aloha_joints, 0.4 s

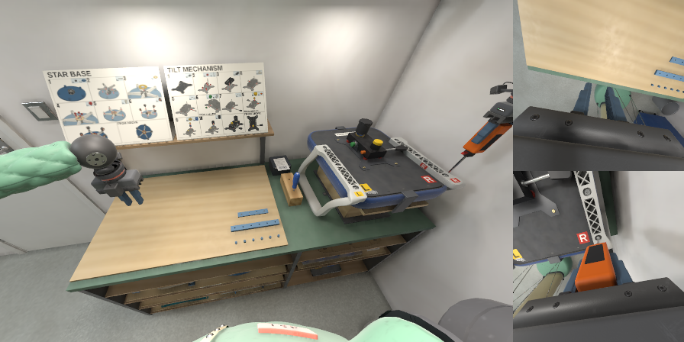R joints 118 95 -104 94 88 -104 -4, 559 -830 1213, 0 0 -100, 6 -100 0, 42. L joints 84 78 -91 134 85 -86 60, 536 369 1059, 0 0 -100, 6 -100 0, 26. Torso joints 769. Base. Head -6 43. Camera 142 -11 1533, 72 -7 -69, -10 -100 0
[1.475, 1.357, -1.580, 2.332, 1.482, -1.509, 1.040, 0.24, 2.054, 1.653, -1.812, 1.641, 1.544, -1.810, -0.070, 0.38, 0.769, 0.000, 0.000, 0.000, -0.100, 0.749]

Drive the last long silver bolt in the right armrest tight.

[1.475, 1.358, -1.580, 2.334, 1.481, -1.509, 1.042, 0.24, 2.055, 1.657, -1.809, 1.645, 1.544, -1.813, -0.071, 0.29, 0.769, 0.000, 0.000, 0.000, -0.100, 0.749]
